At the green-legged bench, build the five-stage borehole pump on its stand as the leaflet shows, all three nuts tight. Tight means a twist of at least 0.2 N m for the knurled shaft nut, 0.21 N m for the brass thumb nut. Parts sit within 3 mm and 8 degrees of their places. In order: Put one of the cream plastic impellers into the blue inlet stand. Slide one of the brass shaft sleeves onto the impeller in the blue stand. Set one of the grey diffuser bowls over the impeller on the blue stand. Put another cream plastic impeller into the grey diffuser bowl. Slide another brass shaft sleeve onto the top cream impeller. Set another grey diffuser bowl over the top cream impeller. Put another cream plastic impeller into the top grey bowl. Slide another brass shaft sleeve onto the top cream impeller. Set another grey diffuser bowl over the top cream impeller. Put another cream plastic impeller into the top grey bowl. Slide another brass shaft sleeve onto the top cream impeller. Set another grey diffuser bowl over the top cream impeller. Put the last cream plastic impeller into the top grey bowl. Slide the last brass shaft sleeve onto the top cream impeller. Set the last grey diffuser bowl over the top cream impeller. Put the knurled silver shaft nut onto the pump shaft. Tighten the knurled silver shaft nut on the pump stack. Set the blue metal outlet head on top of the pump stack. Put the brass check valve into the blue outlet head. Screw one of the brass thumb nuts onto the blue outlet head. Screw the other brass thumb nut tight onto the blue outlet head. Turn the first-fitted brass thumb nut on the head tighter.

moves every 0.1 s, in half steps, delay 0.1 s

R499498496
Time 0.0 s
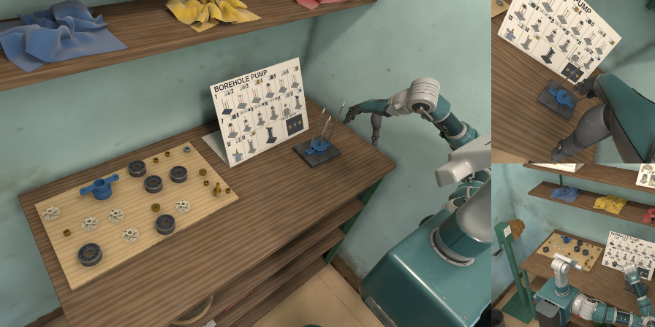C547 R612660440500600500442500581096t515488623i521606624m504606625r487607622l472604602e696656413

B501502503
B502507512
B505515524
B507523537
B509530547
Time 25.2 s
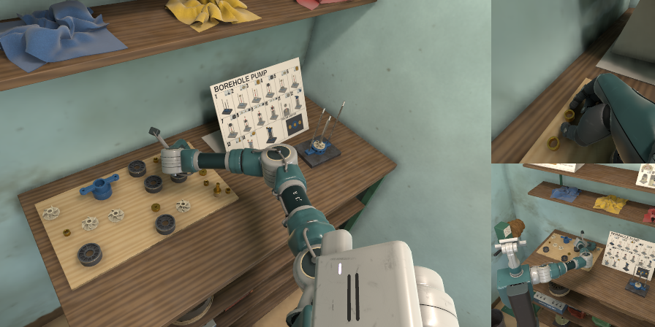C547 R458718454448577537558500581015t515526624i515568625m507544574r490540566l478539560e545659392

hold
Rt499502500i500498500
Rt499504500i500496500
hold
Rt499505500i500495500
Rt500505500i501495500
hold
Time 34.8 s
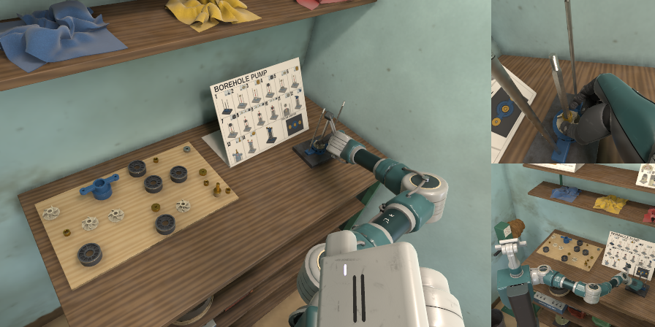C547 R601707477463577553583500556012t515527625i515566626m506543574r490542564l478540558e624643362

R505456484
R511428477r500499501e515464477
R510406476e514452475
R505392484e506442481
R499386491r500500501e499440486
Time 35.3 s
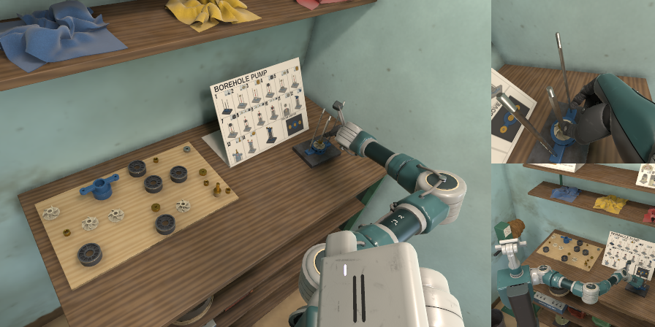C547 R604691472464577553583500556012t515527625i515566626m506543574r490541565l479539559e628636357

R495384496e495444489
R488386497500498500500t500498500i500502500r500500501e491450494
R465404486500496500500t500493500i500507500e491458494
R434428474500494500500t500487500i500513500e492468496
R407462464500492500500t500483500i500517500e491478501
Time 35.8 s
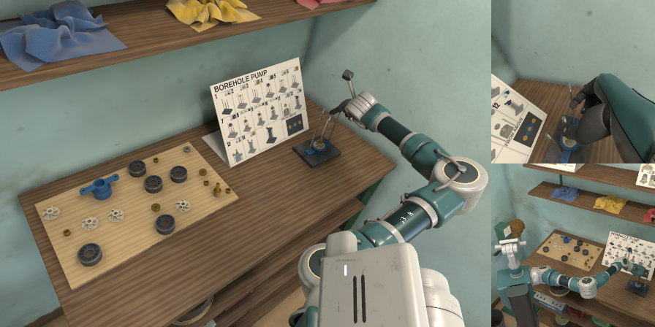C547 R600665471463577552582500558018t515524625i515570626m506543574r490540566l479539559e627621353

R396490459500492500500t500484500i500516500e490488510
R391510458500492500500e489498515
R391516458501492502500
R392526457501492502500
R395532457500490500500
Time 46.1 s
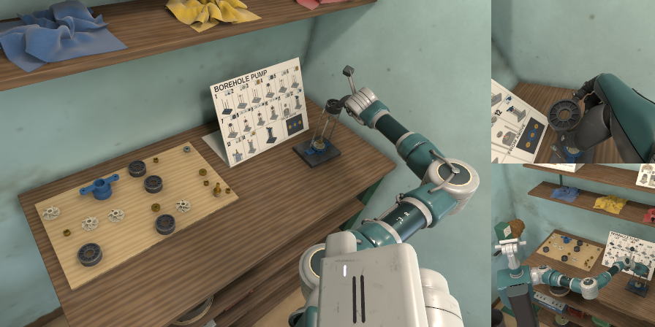C547 R602667476463576554583500556033t515513624i515578625m506545563r490543556l478542551e627626356

R498536497
R498534497
R498540497
R496548498
R499566498e497536512
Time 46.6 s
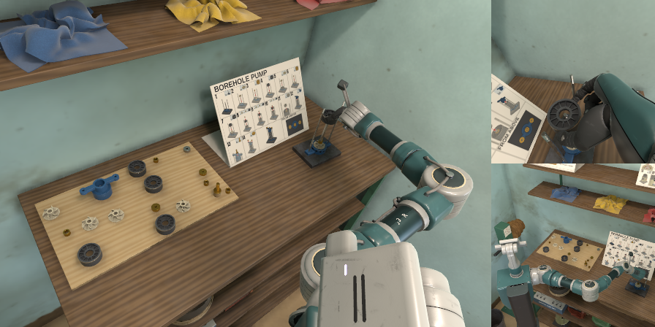C547 R602678476463576554583500556033t515513624i515578625m506545563r490543556l478542551e627631357

R499582498e497548512
R499592498e493552517
R498590497e491552519
R498576497
R498560497t502513499
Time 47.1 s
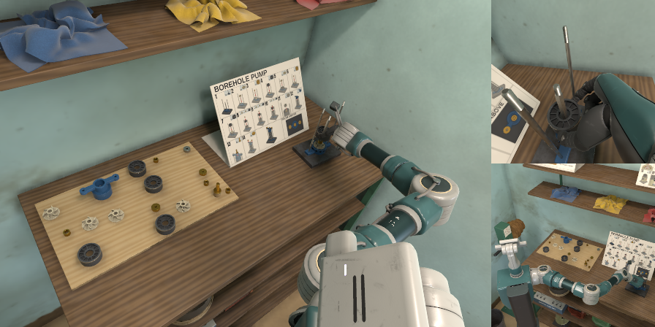C547 R602699476463576554582500557033t515513624i515578625m506545563r490543556l478542551e627642359

R498538497
R496522498t502509499i501491499
R496510498t500503500i500497500
Rt499499500i500501500
Rt499499500
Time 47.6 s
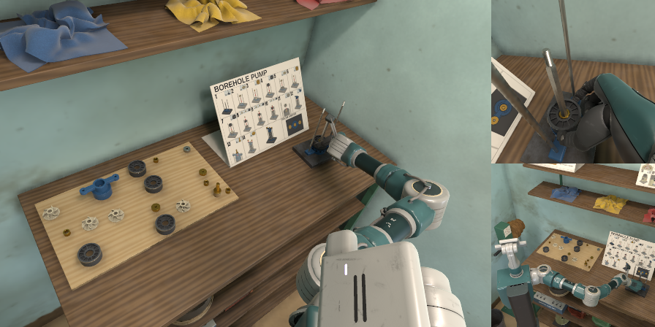C547 R602708476463576554582500557034t516512624i515578625m506545563r490543556l478542551e626647360

Rt499498500i500502500
R499498498t500498500i500502500
Rt500497500i500504500
Rt500498500m500499502r500499502l500499501
Rt500499500m500499506r500499504l501498503
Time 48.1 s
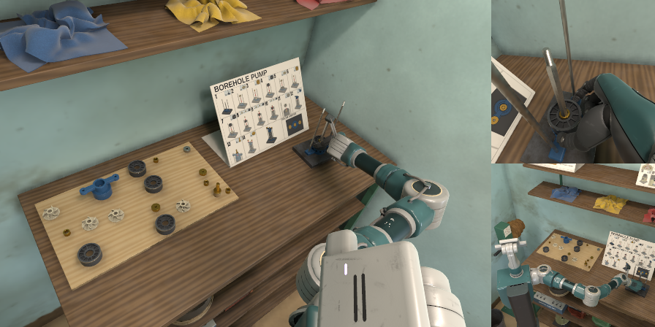C547 R602708476463576554582500557039t515509625i515582626m506545563r490543556l478542551e626647360

Rt500501500m500498507l501498506
Rt500501500m500499507r500499506l501498504
Rm500500506l500500502
Rm500501504r499500503l500500502
Rr500500502l500500502
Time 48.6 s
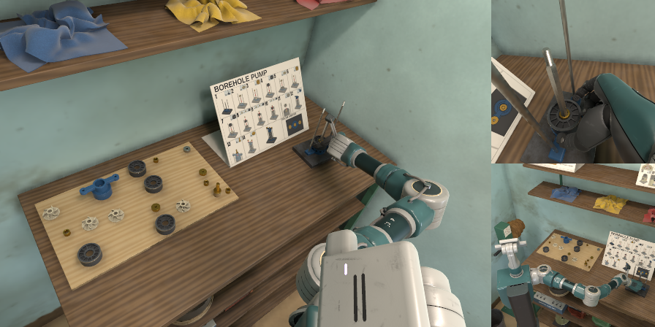C547 R602708476463576554582500557039t515509625i515584625m506543572r490541563l479539556e626647360

Rr500500502l501499502
R496500498l500500502
R495500496r500500502
hold
R496498498
hold
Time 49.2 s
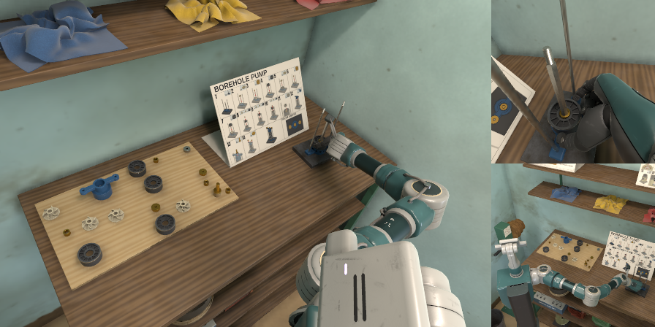C547 R601709476463576554583500557039t515509625i515584625m506543574r490541566l478539559e626647360

hold
R503480488
R509460479t500502500i500497500
R513430473t500508500i500495500
R511408475t500510500e516450474
R509392479t500504500i500495500e513446473
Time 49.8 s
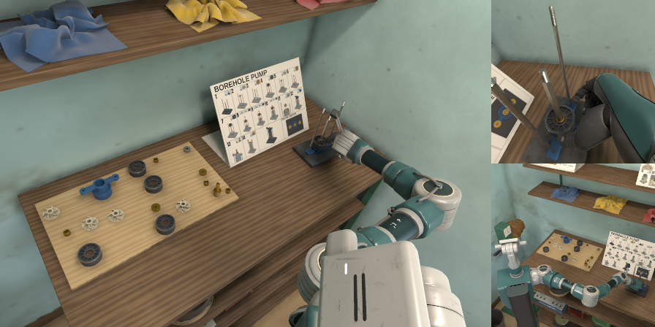C547 R604699472463576554583500556033t515513625i515580625m506543574r490541566l478539559e628642357

R509388481t500503500i500495500e508444477
R507386483t500500499i500498500e504438478
R502392482t501506499i501494499m500500499r500500498l501500499e500444480
R489416478t500499500i500499500m500500501r500499500l501500500
R474442474500498500500t500503500i500495500m499500500r500500499e506502491
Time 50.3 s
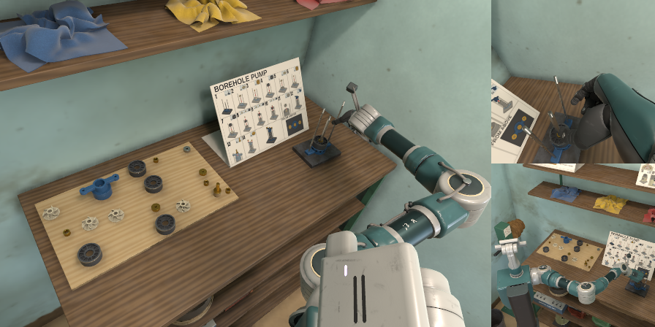C547 R606671467463576554583500556024t515520624i515574625m506543573r490541565l479539559e631627349

R466458473t500499500i500501500m500500501r500500501e515556494
R451478466e512574503
R425502458500498500500e505552506
R403520451e497522512
R395526447e491510519
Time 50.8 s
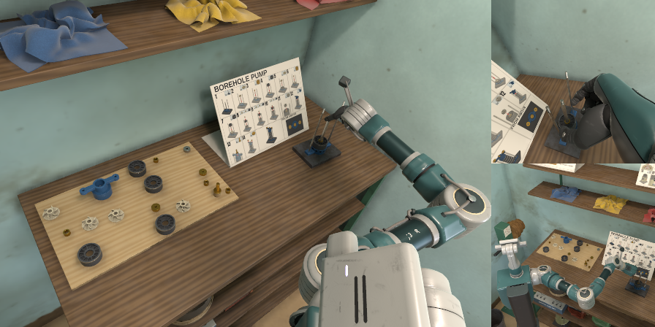C547 R593665459462576553582500558024t515519624i515574625m506543574r490541566l479539559e633635347

R396528449500498500500e489506523
R399528449500496500500e484506529
R399528449e477490536
R398528448499496498500e473486542
R396528449e466496552
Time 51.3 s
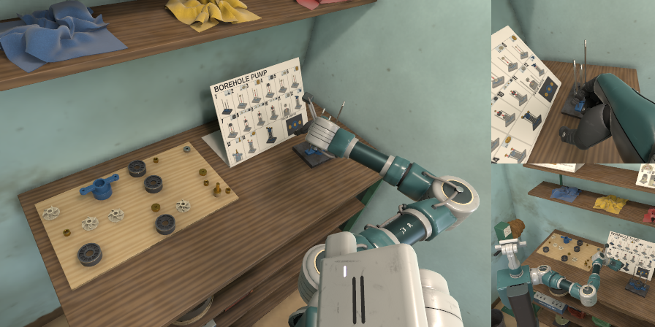C547 R567672446462576553581500559025t515519624i515574625m506543574r490541566l479539559e630635353

R396530449e461510558
R398528451498498501500
R399528449
R398528448500496500500
R398528448e426514568
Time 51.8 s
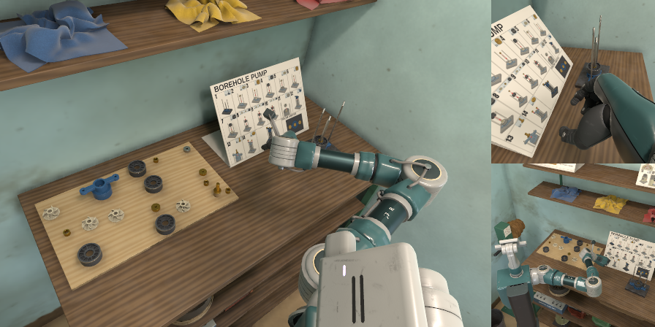C547 R542679434461576552580500560025t515519624i515574625m506543574r490541566l479539559e620635367

R398528448e419520569
R398528448500498500500e412520566
R400528447499496498500
R400528447
R401528448
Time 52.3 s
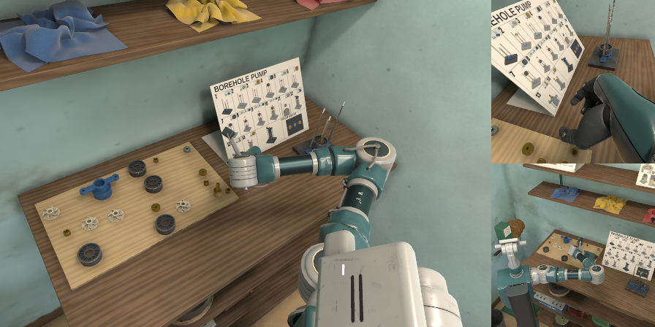C547 R519686422460576551578499562025t515519624i515574625m506543574r490541566l479539559e598639384

R401528448498498501500
R401528448498496501500
R403528447
R401526445500498500500
R403526447500498500500e385522504
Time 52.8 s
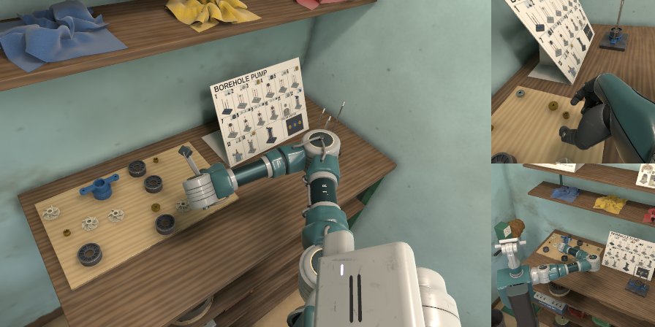C547 R490694409459577550577500564025t515519624i515574625m506543574r490541566l479539559e568645394

R404528446500496500500e388518495
R405526448
R404526446
R404526446498498501500e393512471
R404526446498496501500e393492464
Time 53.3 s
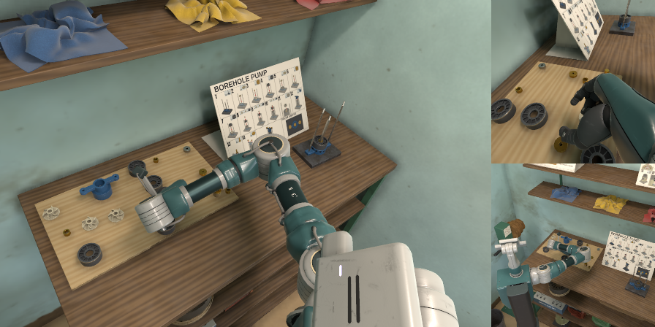C547 R465701396459577549576499565025t515519624i515574625m506543574r490541566l479539559e538650392

R404526446500496500500e392476457
R405524448500496500500e393476447
R409522450e406482445
R425518458
R445516468500498500500
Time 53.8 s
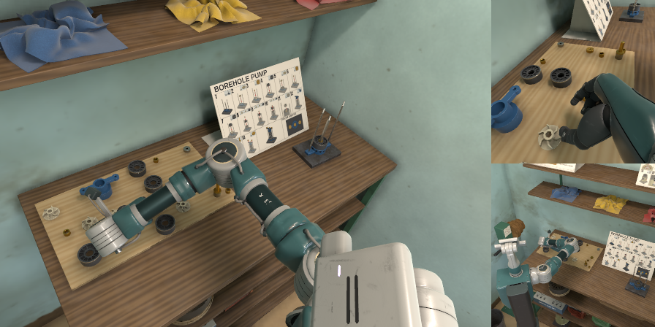C547 R440708383458577548574499567025t515519624i515574625m506543574r490541566l479539559e510647380

R469508481
hold
hold
hold
hold
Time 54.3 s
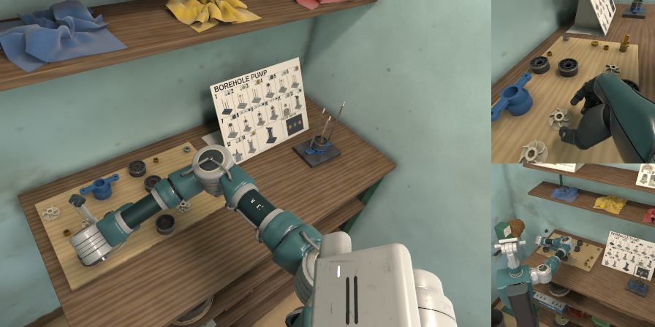C547 R434710381457577548574499567025t515519624i515574625m506543574r490541566l479539559e503648375

hold
R503498498
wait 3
R496506505
R489514515498498501500
R484524522
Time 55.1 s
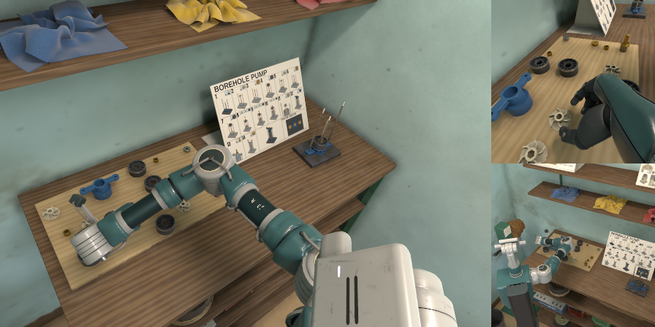C547 R434710381457577548574499567025t515519624i515574625m506543574r490541566l479539559e503648375

R484528522501498502500
R489528513501498502500
R496522505
R502512499
hold
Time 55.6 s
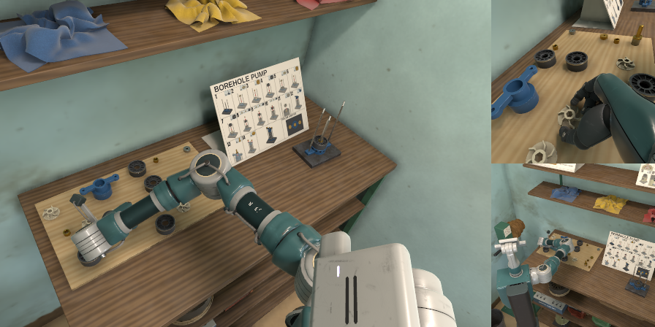C547 R430717386456577547573500569025t515519624i515574625m506543574r490541566l479539559e502651374

hold
Rt500502500i500499500
Rt500504500i500496500
hold
Rt500504500i500496500
Ri500496500
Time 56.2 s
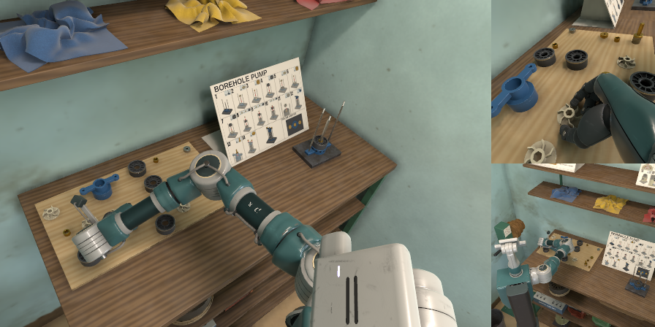C547 R430718385456577546573500569020t515522624i515572625m506543574r490541566l479539559e502651374

Rt500503500
Ri500496500
Rt499503500i499496500
Rt499503500i499499500
Rt500499500i500499500
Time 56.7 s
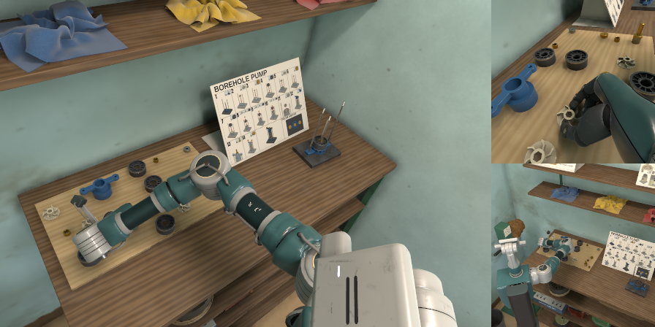C547 R431718385456577546573500569015t515525624i515568625m506543574r490541566l479539559e502651374

Rt501504499i501495499m500500499r500500499l500500499
Rt501508498i502490497m500500497r500500497l500500497
R502498499t501511498i502489497
Ri501489497m500500497r500500497
Rm500500497r500500497l501501498
Rt500509498i500491498m500500497l501501498
